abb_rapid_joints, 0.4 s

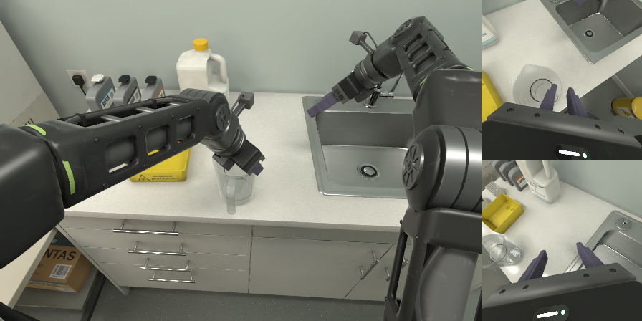R joints -27 35 -48 66 39 71 108, 669 -181 207, 36 45 -82, 78 -63 0, 70. L joints 76 -13 101 117 3 39 156, 476 0 167, 40 -30 -86, -69 -72 -7, 26. Torso joints 535. Camera 52 4 634, 68 4 -73, 5 -100 0
T_ROB_R: MoveAbsJ [-27.1,34.7,-47.6,65.6,38.9,71.3,107.6], vmax, fine, tool0;
T_ROB_R: g_MoveTo 70.0;
T_ROB_L: MoveAbsJ [76.5,-13.5,101.3,117.1,2.9,39.0,156.1], vmax, fine, tool0;
T_ROB_L: g_MoveTo 25.6;
Set_torso [535.4];

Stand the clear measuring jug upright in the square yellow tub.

T_ROB_L: MoveAbsJ [82.4,-16.3,105.3,120.4,8.4,33.8,150.8], vmax, fine, tool0;
